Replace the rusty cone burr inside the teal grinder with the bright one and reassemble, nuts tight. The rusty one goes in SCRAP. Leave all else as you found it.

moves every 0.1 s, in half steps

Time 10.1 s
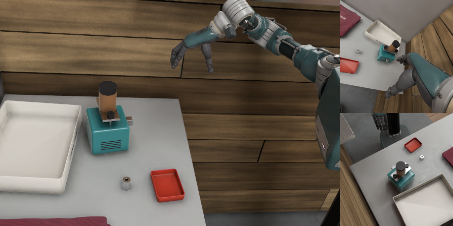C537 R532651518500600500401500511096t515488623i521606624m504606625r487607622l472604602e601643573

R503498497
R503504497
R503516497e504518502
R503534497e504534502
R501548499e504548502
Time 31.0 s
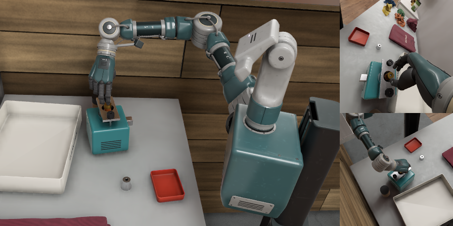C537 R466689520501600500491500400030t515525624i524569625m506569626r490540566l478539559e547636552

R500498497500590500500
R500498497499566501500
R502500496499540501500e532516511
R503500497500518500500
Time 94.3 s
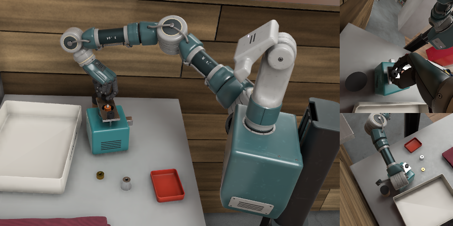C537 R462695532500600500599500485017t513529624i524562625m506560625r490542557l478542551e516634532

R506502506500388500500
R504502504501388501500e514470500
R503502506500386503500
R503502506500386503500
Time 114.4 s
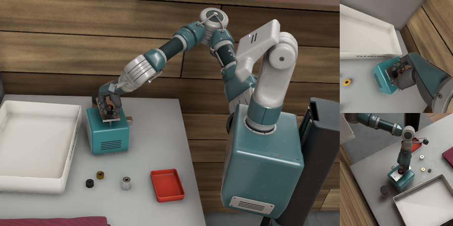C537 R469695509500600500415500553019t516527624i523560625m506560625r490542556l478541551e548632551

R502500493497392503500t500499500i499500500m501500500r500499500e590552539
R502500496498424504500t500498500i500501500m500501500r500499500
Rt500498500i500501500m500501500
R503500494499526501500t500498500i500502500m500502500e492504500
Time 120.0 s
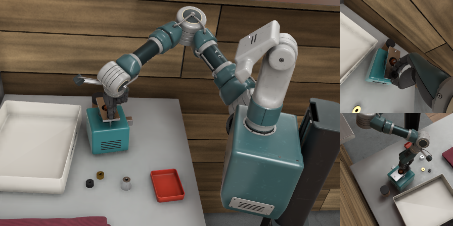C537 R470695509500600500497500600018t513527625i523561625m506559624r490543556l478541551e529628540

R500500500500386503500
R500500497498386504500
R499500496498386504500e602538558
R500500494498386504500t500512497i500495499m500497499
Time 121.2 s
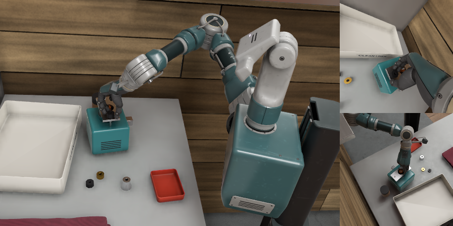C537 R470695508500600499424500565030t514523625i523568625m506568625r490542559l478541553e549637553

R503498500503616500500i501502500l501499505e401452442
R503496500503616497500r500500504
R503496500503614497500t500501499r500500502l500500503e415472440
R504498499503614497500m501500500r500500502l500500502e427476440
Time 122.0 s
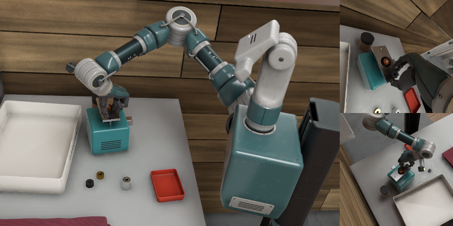C537 R470695508500600500565500576030t515524624i524569625m507569625r490540566l479540559e520626532

R501498499501614499500
R502498496501612499500l500499501
R502498496501612499500
R502498496501612499500e510516516
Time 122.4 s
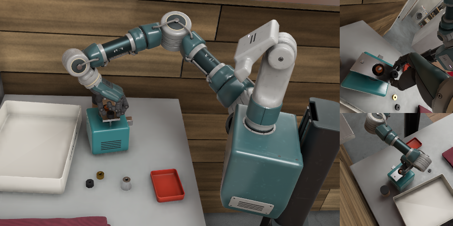C537 R470695508501600501600499508030t515524624i524569625m507569625r490540566l479539560e518630531

R503498497500614500500
R501498499500614500500
R500498497500612500500
R502498496501612499500
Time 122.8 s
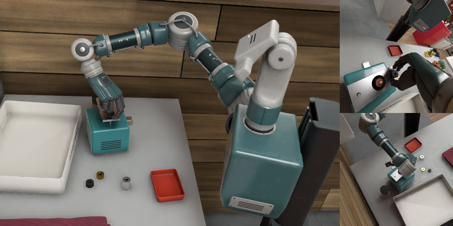C537 R470695508500600500582500443030t515524624i524569625m507569625r490540566l478539560e524633538

R503498494501612499500
R503498494500612500500t500503500i500496500m500496500
R502498496500612500500t500504500i500495500m500495500e591528557
R500500494500612500500i500495500m500495500
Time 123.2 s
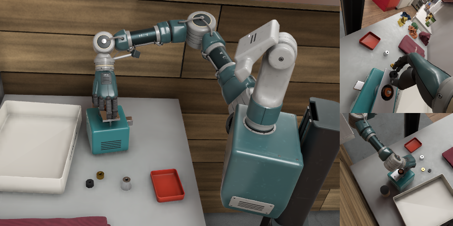C537 R470695508501600500509500400024t514526624i524565626m507565625r490540566l478539560e539635549

R500502494500612500500t500503500i500494500m500495500e599532546
R500498494500600500500t501498500i500494500m500495500
R502496493500560503500i500494500m500495500
R500498494500522503500t501502499i499498499m500499499
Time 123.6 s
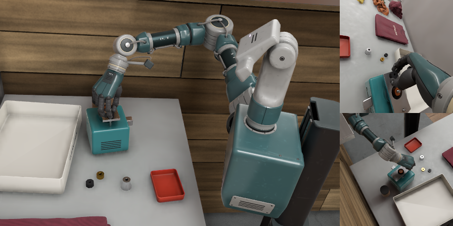C537 R470695507501600499456499410021t515525624i524560626m507561626r490540566l478539560e555639555

Rt501511498i499497498m499497498r500501499l500501499
Rt501518496i499496498m499496498r500500497l501500497
Rt501521495i499494498m499493497l501501497
R503498497501470501500t502523493i498491497m500492496r500500497
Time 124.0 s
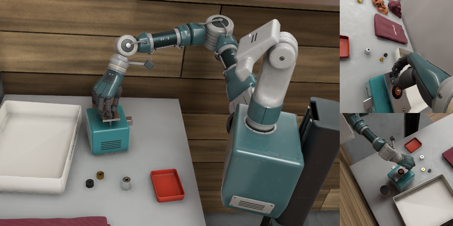C537 R470695508500600499455499411018t515527624i524560625m506560625r490540564l479539557e555639555

R503498497501428501500i498490497m500491496r500500497l501501497
R503500494501396501500t502522493i498488496m500489496
R504500496501386501500t501522493r500500497l500500498
R506500497501384501500r500501497l500500498
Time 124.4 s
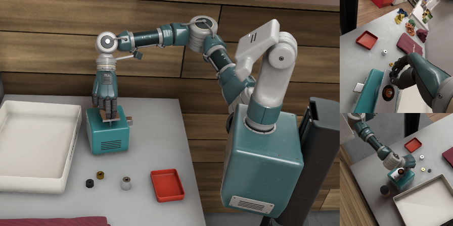C537 R470695507500600500522500402017t516528624i524560625m506560625r490540560l479540554e541639551

R506500497500386500500l500500498
R506500500500386500500e415496448
R506500500500386500500i498489496r500501498l500501498
R506502500501384501500
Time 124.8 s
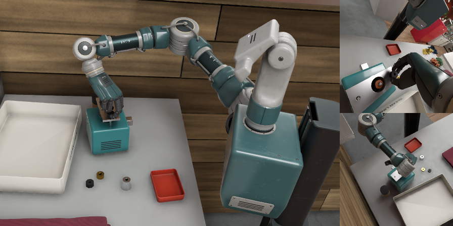C537 R470695507500600500579500439017t515528624i524560625m506560625r490541558l479540552e525638541

R504502502501386501500e452482455
R504502502501386501500t500523492r500501499l500501499e463464455
R504502502500386500500e476454460
R503502503500386500500
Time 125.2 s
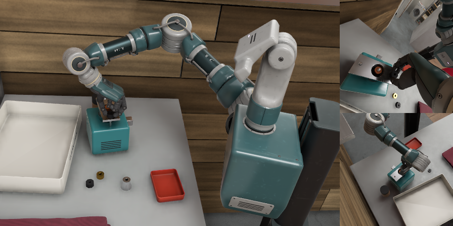C537 R470694508500600499598500522017t514528624i525559625m506559625r490542556l478542551e518632533

R504502504501386501500
R503502503501386501500
R503502503501386501500i498491497r499501499
R501502501499386501500
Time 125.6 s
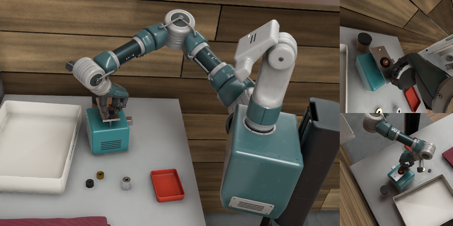C537 R470694508500600501554499584017t514527624i524558625m506559625r490543556l478542551e520629533

R501502501499386501500e543490531
R500502500500386503500
R501502499500386503500
R501502499499386501500e576510554
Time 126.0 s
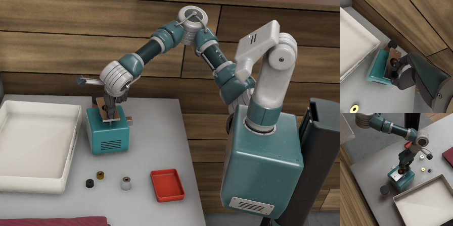C537 R470694509500600500489500599017t514527624i524559625m506559625r490543556l478542551e530628541

R500502497499386501500
R502502496497386503500
R502502496497386503500e605544558
R502500493498388504500
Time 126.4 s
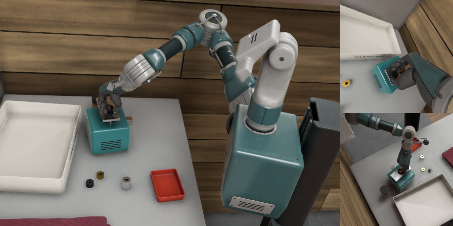C537 R469694509501600500422500563017t514527624i525559625m506559625r490543556l478542551e547633551

R502498493498390504500
R500494494498418504500
R502488496497458503500
R502484496
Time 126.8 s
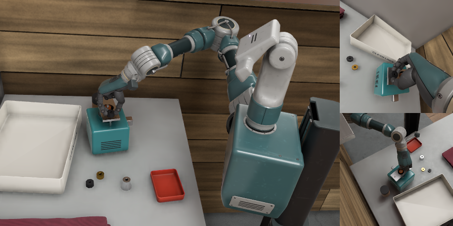C537 R469693508500600500401500512017t513528624i525559625m506560625r490543556l478542551e559640556

R502480496
R502484496499500501500t503523493m499489494
hold
R501496499
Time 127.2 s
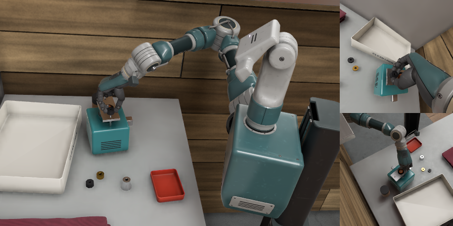C537 R469691508500600500401500512016t513528624i525559625m506560625r490543556l478542551e560640557

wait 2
R502498496
R502496496
R503496492500502500500
R503496486500508500500
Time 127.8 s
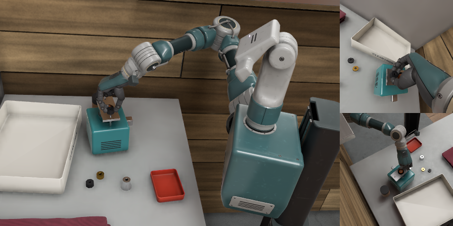C537 R469690508500600499401500512016t513528624i525559625m506560625r490543556l478542551e560640556

R505498470500516500500e479476490
R505500456501524499500e461472485
R504512444501532499500e443466477
R506528436501536499500
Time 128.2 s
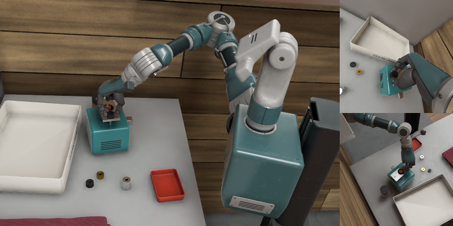C537 R470691501500600499404500527016t513528624i525559625m506560625r490543556l478542551e553634553

R507552435501538499500
R509572439501536499500
R508590448500530500500
R507598461500524500500
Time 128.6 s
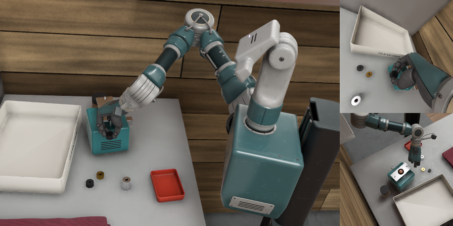C537 R471702490500600500412500547016t513528624i525559625m506560625r490543556l478542551e534632545

R505602473500516500500e434538471
R505598485500510500500e450542479
R503588492e464544485
R504574496t504523493
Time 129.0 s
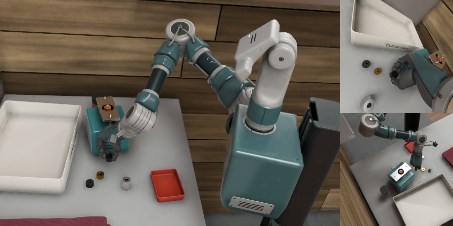C537 R471724485499600500417499556016t513528624i525559625m506560625r490543556l478542551e523641540

R503556497
R501538499
R501522499
R501510499500500500500t502517495i498492497m500491496
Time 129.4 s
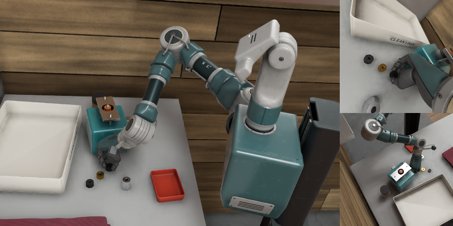C537 R471733485499600500417499556016t514528624i525560625m506560625r490543556l478542551e520646539

Rt501506499i499497499m500497499
R501504499t500499500i500501500m500501500
Ri500501500m500502500
Rt500499500i500502500m500502500
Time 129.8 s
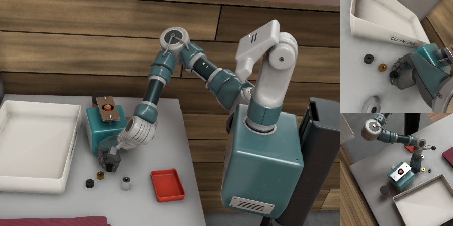C537 R471734485499600500417499556020t514526625i525561625m506561625r490543556l478542551e520646539

Rt500498500i500502500m500503500
Rt500495500i500508500m500507500r500499501l500499501
R502498496t500493500i500511500m500509501r500499502
Rt500496500i499508500r500498506l501498505
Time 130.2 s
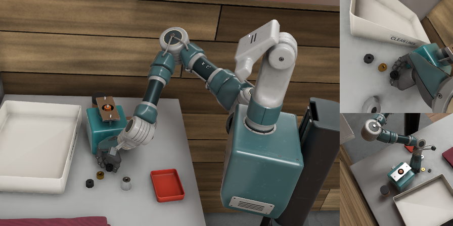C537 R471734485499600500417500556032t514522625i525568625m506568625r490542557l478541551e520646539

Rt501499500i499504500m500504500r500499504l501499504
Rr501497505l501499506
Rr500498503
Rt500501500r500499503l500499504
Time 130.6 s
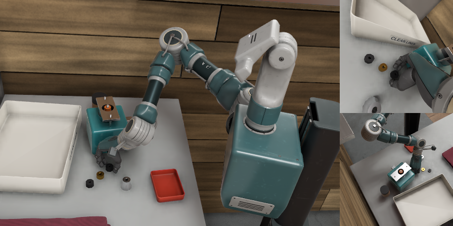C537 R471734485499600500417500556037t515521625i524572625m506572625r490539563l479540558e520646539

R501496499l500500502
R501490499r500501502
R501472499t500495500i500505500m500505500
R501446499t500490500i500511500m500511500
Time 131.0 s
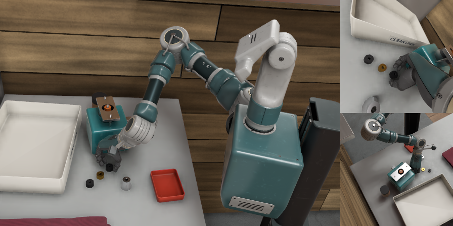C537 R471732485499600500417500556038t515520625i524573625m506573625r490540565l478539560e521645539

R500420497t500485500i500515500m500515500r500500501
R500402497t500487500i500512500m500512500
R499392499500502500500e535440508
R499388501500506500500e535440505
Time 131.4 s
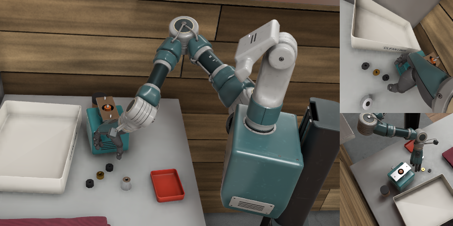C537 R471714485499600500417500557068t515505625i524589626m506588625r490540566l478539560e526636541

R498388507500518500500e530444499
R497392520501536499500e521450493
R495402532501560499500e506452480
R492420544501582499500e492458472
